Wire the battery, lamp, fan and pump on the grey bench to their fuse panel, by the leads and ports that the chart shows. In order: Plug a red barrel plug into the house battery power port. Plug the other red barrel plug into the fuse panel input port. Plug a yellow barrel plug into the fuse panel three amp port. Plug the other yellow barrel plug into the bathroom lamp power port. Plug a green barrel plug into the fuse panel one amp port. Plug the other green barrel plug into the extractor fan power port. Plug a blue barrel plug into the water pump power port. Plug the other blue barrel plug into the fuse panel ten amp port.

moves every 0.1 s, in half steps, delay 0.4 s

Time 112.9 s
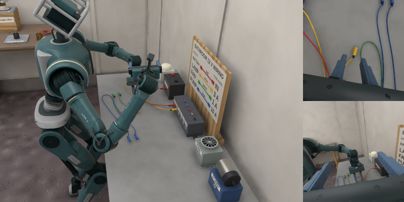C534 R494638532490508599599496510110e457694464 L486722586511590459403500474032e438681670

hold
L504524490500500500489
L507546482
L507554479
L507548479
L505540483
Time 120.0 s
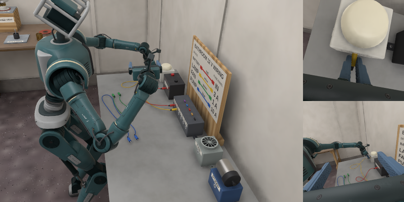C534 R494638532490508599599496510110e457694464 L514729681542590509522500403011e417676688

hold
hold
hold
hold
hold
hold
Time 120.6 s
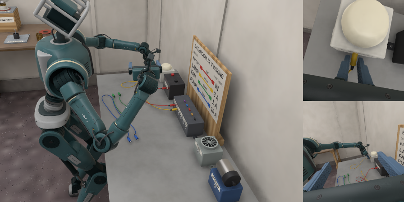C534 R494638532490508599599496510110e457694464 L514729681542590509522500403023e417676688

hold
L501500499499500501500
L503500497
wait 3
R490516519497498500460 L487478499501500501508
R481534540493498499460 L474454495500502500500
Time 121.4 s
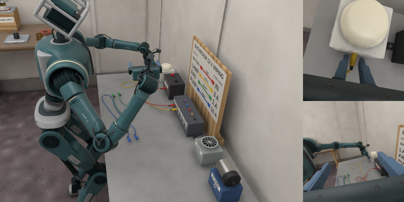C534 R494638532490508599599496510110e457694464 L514729681541591509522499403024e417676688

R468552558484494499460 L467432485500512497500
R461566571476492499460 L462424476501522496500
R460572575472490498460 L454430461501530493500
R460574575472490498460 L444444448500534492500
R460574575472490495462 L438458440500536492500
R461574574472490495500 L436472437500536492500
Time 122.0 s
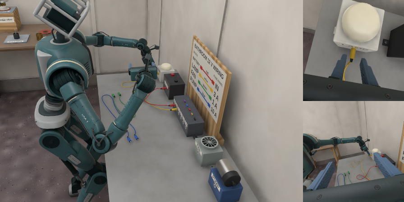C534 R490644540488514598599496513088e455696464 L510720679542590508519499402032e413673691

R461572574472490495500e529504536 L438482437498534490500
R461572574472490495500e530506546 L446488441497530492500
R461574571472490495500e532504551 L458494454497524494500
R463574570472490492500 L470498468497518497500
R463574573472490492500 L484500482
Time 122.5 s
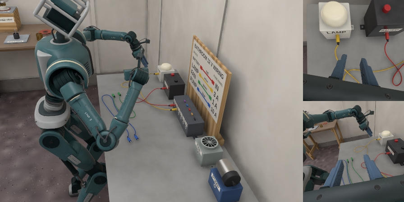C534 R478664561480539590597497523043e459696468 L495706665549587495488500401032e399665696

R463574573472490492500 L494500494
R463574570473490490500
R464574568473490490500
R464574568473490490500
R464576568474488489500
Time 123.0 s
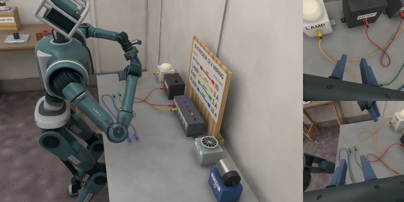C534 R468684580475562574594498533032e467698483 L486704654552584484470500405032e390662698

R465576567474488489500e503504589
R468576564474490489500
R471572558477492489500
R474566550483492492500
R481552537491496494500
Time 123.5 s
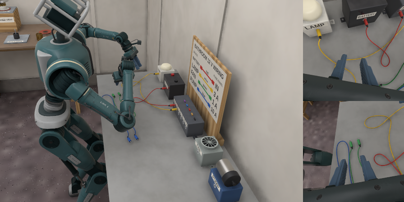C534 R457705599475581554590499543032e472698504 L485704654551584483470500405032e390662698

R488538524
R494520511
R499506504500500500500
hold
R500500500
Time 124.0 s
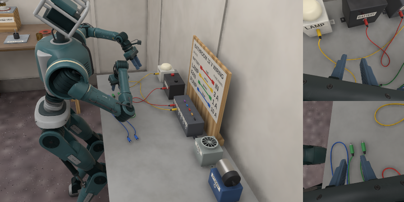C534 R450723614479591537587500550032e470699523 L485705654551584483470500405032e390662698

hold
hold
R486506517500502500489
R474514536
R467526546501502501500
R468536544501504501500
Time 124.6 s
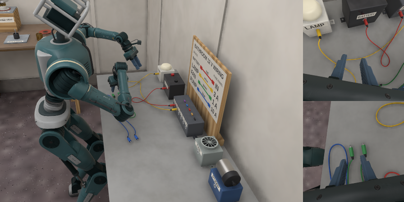C534 R449726615479591537587500550032e469700524 L485704654551584483470500405032e390662698

R475542537
R483540526e476516519
R492534517
R494524509
R503512494
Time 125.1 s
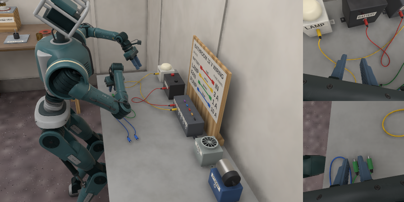C534 R442732625479590537588500548021e465701532 L485704654551584483470500405032e390662698

R511504480
R514500474
R514498474
R515500473
R514500474
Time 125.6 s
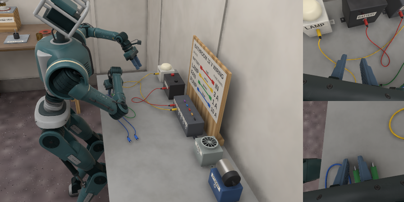C534 R440739627479590538588500548021e462704534 L485704654552584483470500405032e390662698

R508502486
hold
R500502500
R500500500500500500479
hold
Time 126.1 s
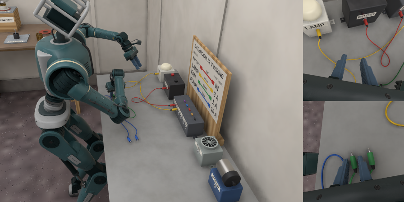C534 R444739620480590538588500548021e464704526 L485704654551584483470500405032e390662698

hold
hold
hold
hold
R503482494
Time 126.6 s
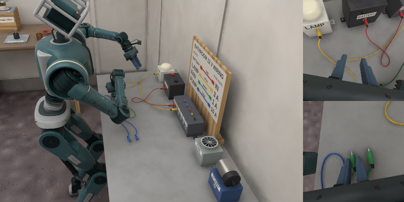C534 R444739620480590538588500548012e464704526 L485704654551584483470500405032e390662698

R510462487500502500500
R528448471499518499500
R546444453499534499500
R560448436500544500500e512498439
R571456424500548500500e508500429
R577466418499550501500
R580472416499552501500
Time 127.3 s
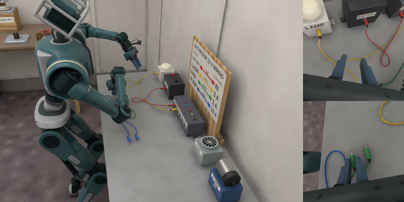C534 R447732617482591539590500543011e467702524 L485704654552584483470500405032e390662698

R581478414500552500500
R581482414499552499500
R582486413499552499500
R584488414500550500500
R584492414500550500500e485492441
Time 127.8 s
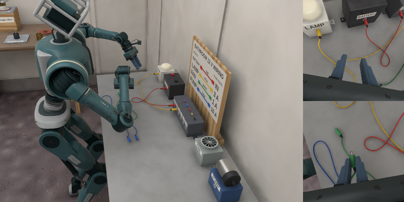C534 R466720597500590543600500499011e470701504 L485705654552584483470500405032e390662698

R584494414499552499500
R585498413499552499500
R585498413500550500500
R584502414500550500500
R585506415499552499500
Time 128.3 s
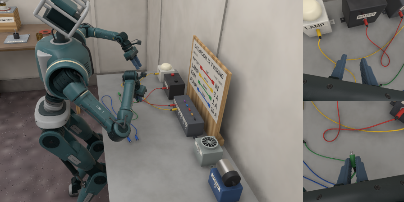C534 R489716573520590538588500452011e467698485 L485705654551584483470500405032e390662698

R588510418499552499500
R590514420500550500500
R587520428500544500500
R583526438499536499500
R573532459499522499500
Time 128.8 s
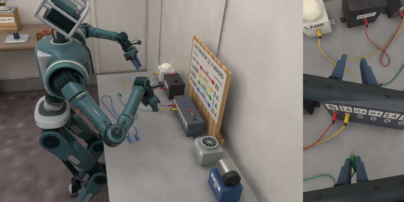C534 R513717550536590524555500417011e464695473 L485704654552584483470500405032e390662698

R558534478
R541532495
R528526502
R513514504
R503504503
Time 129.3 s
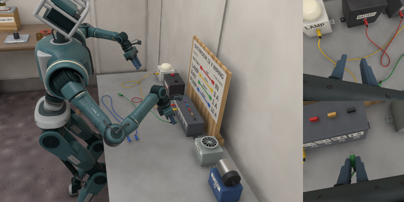C534 R535723532542591509522500402011e465693473 L485704654552584483470500405032e390662698

hold
hold
hold
hold
R499502499
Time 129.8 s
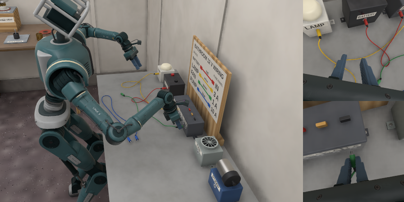C534 R542728532542590509522499402011e466694476 L485704654551584483470500405032e390662698

R493504493
R487504487503500500500
R490502490
hold
hold
hold
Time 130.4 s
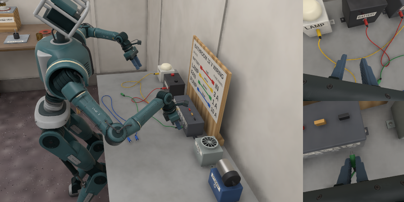C534 R541729531542590509522500402011e465694475 L485705654551584483470500405032e390662698

hold
R504502501
R509502503
R510500501
R510500501
R510500501
R510500501
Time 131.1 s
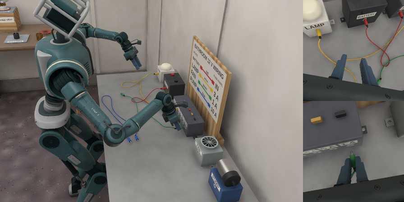C534 R541729530542590510522501402011e464694473 L485704654551584483470500405032e390662698

R510500501
R510500504
R510500504
R511500503
R511500503
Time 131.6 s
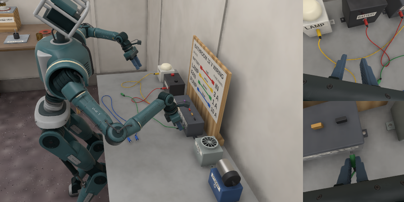C534 R543729531542590510522501402011e466694475 L485704654551584483470500405032e390662698

R516502504
R517502503
R518502504
hold
hold
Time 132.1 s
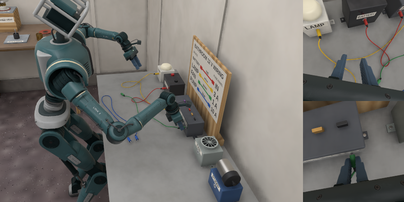C534 R545729531541591510522500402011e467694477 L485704654552584483470500405032e390662698

R504502501
R497502500500500497500
R496502499
hold
hold
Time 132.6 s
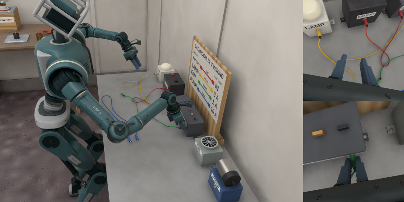C534 R546729531541591510522500402011e468693478 L485704654552584483470500405032e390662698

R500500500500500500500
hold
hold
hold
R499500499500500500513
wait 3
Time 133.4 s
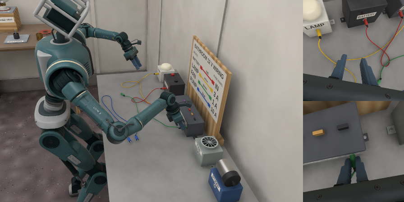C534 R546729531543590510522500402011e467694477 L485704654551584483470500405032e390662698

hold
hold
R490482499499500501508
R479462499499498501500
R465448516501486501500
R452444540501472501500
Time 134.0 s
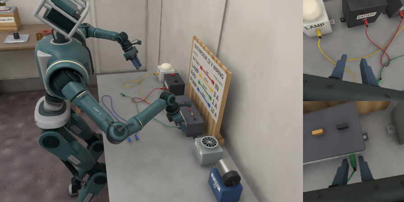C534 R546729531543590510522500402024e467694477 L485704654551584483470500405032e390662698

R440452564500456500500
R428466583500444500500
R422478592501438501500
R421484593501438501500
R422490594500438500500
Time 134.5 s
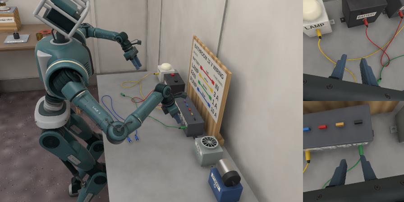C534 R537718536540590516536500407032e467691474 L485704654551584483470500405032e390662698

R422494594500438500500
R422498592501440501500
R422500592501440501500
R422504592501440501500e515512562
R422506592501440501500
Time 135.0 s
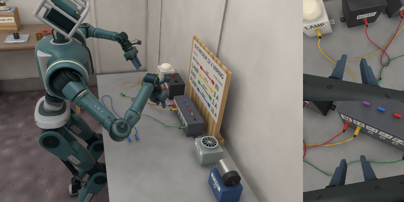C534 R516713561525590535581500441032e470691478 L485704654551584483470500405032e390662698

R421508590501438501500
R422510589500438500500
R422514589500440500500
R422516586503440500500
R426518582503442500500
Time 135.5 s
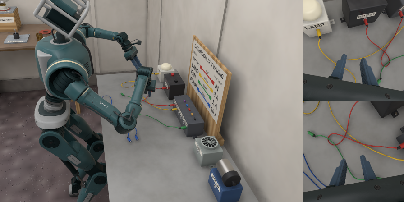C534 R494714586501590543600501495032e474693493 L485705654551584483470500405032e390662698

R433524574501446501500
R444526563500458500500
R455526551501472499500e484506557
R468526536503486500500
R480524523
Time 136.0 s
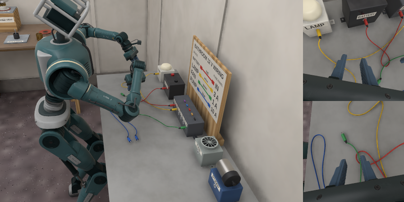C534 R473718609478590537587501549032e476693515 L485704654551584483470500405032e390662698

R493514510500500500500
R497504503
hold
hold
R494522506
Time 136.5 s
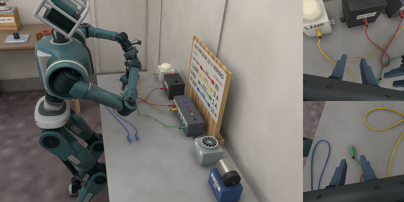C534 R463725619471590533576501565032e473694528 L485704654551584483470500405032e390662698

R486546511
R480554514
R483548514500502497500
R487538513
R492526509
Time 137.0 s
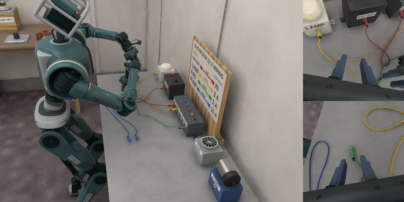C534 R462728620471590533577501564032e472695529 L485704654551584483470500405032e390662698

R496514504
R499504501
hold
R500500500500500500468
hold
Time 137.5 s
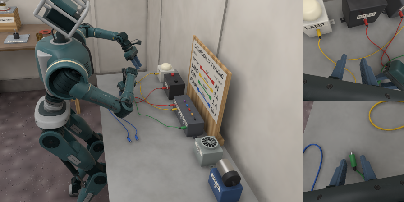C534 R459739623473590533577500564032e468699531 L485704654551584483470500405032e390662698

hold
hold
hold
hold
hold
hold
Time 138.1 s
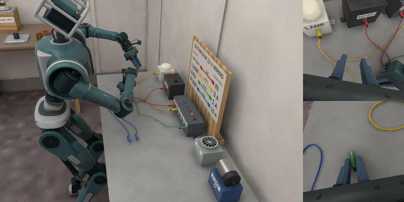C534 R459739623473590533577500564012e468699531 L485704654551584483470500405032e390662698

R504482493
R508462483500502500500
R519452463500512500500
R532452442500524500500e515502442
R544454423500536500500
R548462410500542503500
R551470405499544501500
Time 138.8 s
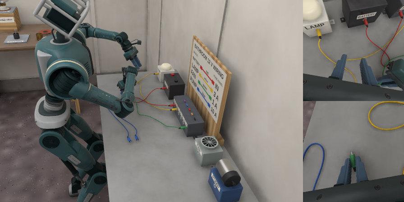C534 R460735622473590533577500563011e470698529 L485704654551584483470500405032e390662698

R554476402499544501500
R555478403500544500500
R557482402500544500500e482496410
R555486400499544501500
R555488400499544501500
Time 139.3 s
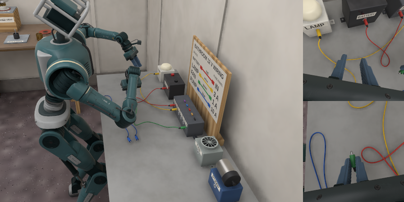C534 R471724601485590541594500534011e473698507 L485704654552584483470500405032e390662698

R558490400499544501500
R558492400499544499500
R558492400499544499500
R558494397500544500500
R558496397500544500500
